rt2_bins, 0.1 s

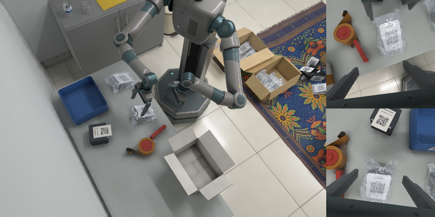R 701 51 170, 31 -14 -94, -41 -91 0, 128. L 575 204 181, 32 -20 -93, -54 -84 0, 128. Base. Camera 1224 595 1624, -37 -25 -89, -61 79 4

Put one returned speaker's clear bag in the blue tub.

0 130 127 116 130 131 128 0 128 128 128 128 128 128 0 128 128 128
